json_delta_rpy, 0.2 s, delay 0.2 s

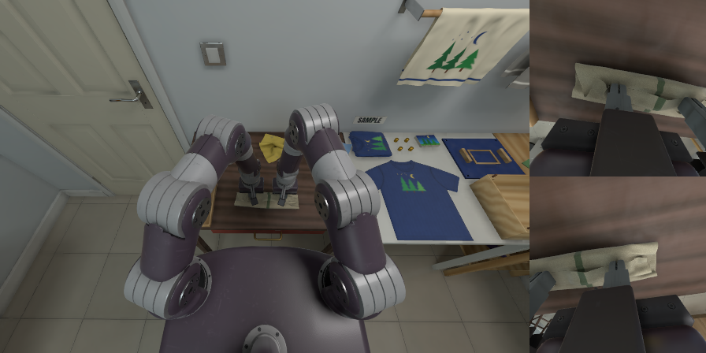R 419 -77 812, 0 0 -100, -2 -100 0, 2. L 424 52 812, 1 0 -100, -2 -100 0, 2. Base. Head 0 57. Camera 12 0 1616, 54 0 -84, 0 -100 0

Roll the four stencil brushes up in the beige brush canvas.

{"right": {"position": {"x": 9.2, "y": -1.0, "z": 0.0}}, "left": {"position": {"x": 9.3, "y": -0.3, "z": 0.0}, "grip": 0.00}}
